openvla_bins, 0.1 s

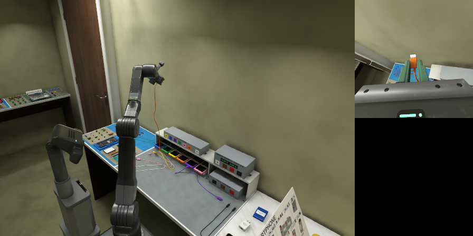R -132 -247 1475, 10 10 99, 85 50 -14, 15. Base. Camera 1013, 1 -90 -43

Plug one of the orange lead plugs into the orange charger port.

129 121 121 137 131 133 1 128 128 128
